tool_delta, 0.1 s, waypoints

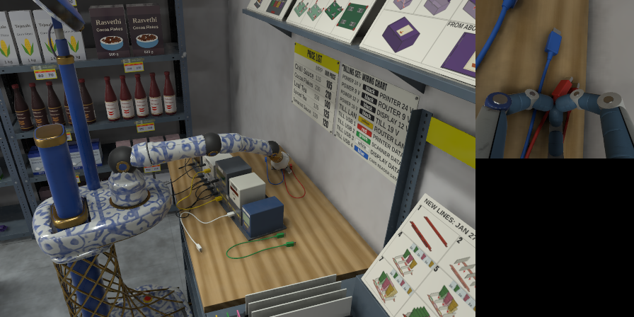R 226 931 1673, 35 72 60, 93 -34 -13, 2, tips 0 -11 131, 9 5 130, -4 4 132. Base. Camera 1790, -1 46 89, 100 2 0

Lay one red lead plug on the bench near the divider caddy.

R503500500500501500522t500490501i509505502m486506500 B500500500
